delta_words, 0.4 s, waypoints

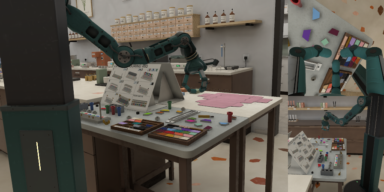R 236 203 1139, 9 95 -30, -69 -15 -70, 22, tips 0 -20 136, 17 10 137, -17 10 137. Base. Camera 362, -1 18 98, 100 5 0

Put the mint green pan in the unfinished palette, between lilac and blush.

R left 1 down 99 open 1t500499501i500500500m501500499 B500500500
